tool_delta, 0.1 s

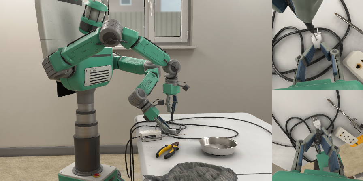R 176 311 1405, 1 100 0, -75 0 -66, 16. L 151 410 1410, 68 72 -15, -22 0 -98, 17. Base. Camera 1168, 0 15 99, 100 1 0

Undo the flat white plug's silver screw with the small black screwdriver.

R500502503500500442491 L500500500500500500493 B500500500
